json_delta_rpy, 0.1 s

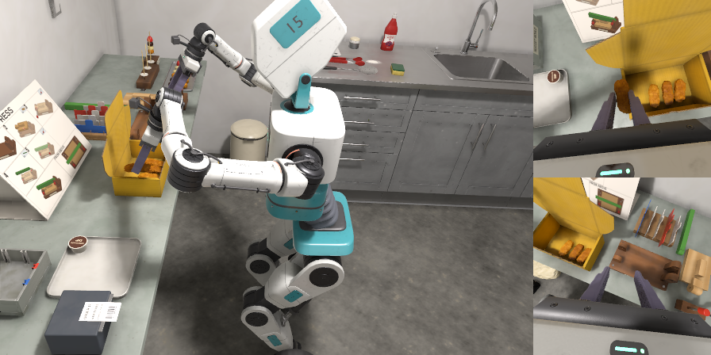R 518 -301 1050, 47 16 -87, 32 -95 0, 57. L 543 74 981, 42 1 -91, 2 -100 0, 29. Base. Camera 171 1138 1750, -2 -81 -59, -100 -3 8

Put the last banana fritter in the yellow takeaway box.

{"left": {"position": {"x": -1.6, "y": -16.6, "z": -8.3}, "rotation": {"roll": 0.1, "pitch": 0.1, "yaw": -0.3}, "grip": 0.22}}
